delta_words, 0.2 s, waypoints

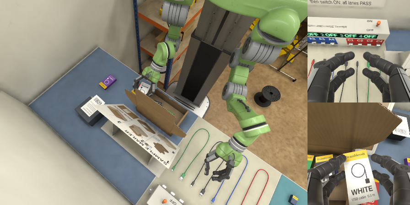R -45 819 429, -46 75 -47, -82 -17 54, 46, tips 18 -31 146, 18 31 146, -18 33 147, -18 -33 147. L 250 736 23, -42 72 -56, -80 0 60, 15, tips 18 16 147, 18 -16 146, -18 -16 147, -18 16 147. Base. Camera 1763, 2 91 41, 100 -2 0

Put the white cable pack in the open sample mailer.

R right 42 down 5 near 33 tipnear 3 tipright 4 open 1t500500500i500500500m500482497r500518496 L right 0 tipaway 0 open 1t500499499i500499501m500499500r500501500 B500500500
